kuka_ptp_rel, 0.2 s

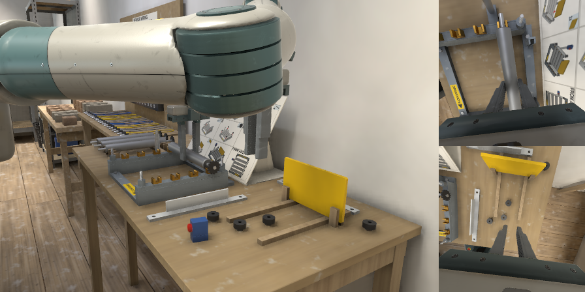R joints 89 74 -74 115 -84 103 53, 490 -447 194, 0 0 -100, -18 -98 0, 26. L joints 90 9 -95 83 -90 85 -26, 628 -38 72, 0 0 -100, 98 -18 0, 33. Torso joints 675. Base. Camera -27 -907 375, 65 72 -24, 74 -67 1

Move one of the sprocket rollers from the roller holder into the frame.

L: PTP_REL {A1 -0.79, A2 -0.04, A3 -0.45, A4 -0.16, A5 -0.69, A6 -0.67, A7 -0.04}
L: GRIP(21.4)
